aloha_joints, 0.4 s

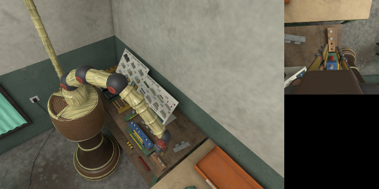R joints 54 50 19 70 0 42 24, 447 -565 968, -1 1 -100, -98 -22 1, 29. Torso joints 415. Base. Camera 113 -937 2173, 29 58 -76, 91 -41 3
[0.936, 0.872, 0.327, 1.220, 0.001, 0.731, 0.414, 0.22, 0.415, 0.000, 0.000, 0.000]

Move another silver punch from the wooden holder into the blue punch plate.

[0.949, 0.981, 0.312, 1.120, -0.005, 0.723, 0.406, 0.22, 0.415, 0.000, 0.000, 0.000]
